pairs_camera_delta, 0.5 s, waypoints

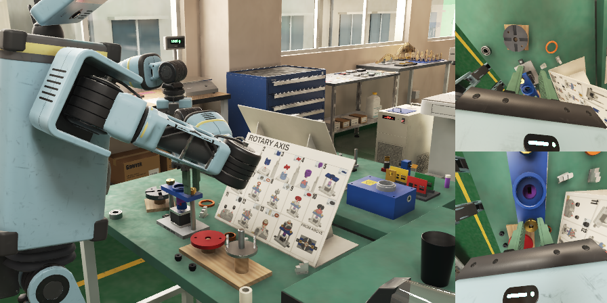R -106 109 1401, 1 96 29, 64 -23 73, 26. L -170 -55 1555, 1 96 29, 100 -2 3, 33. Base. Camera 643, -2 -96 -28

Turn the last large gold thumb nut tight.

R: position x=+2 y=+0 z=+0 rotation rx=-0.2 ry=-17.5 rz=-5.7 grip=+15 | L: position x=+0 y=-1 z=-1 rotation rx=+0.1 ry=-0.2 rz=+0.0 | base forward=+0 left=+0 turn_left=+0.0
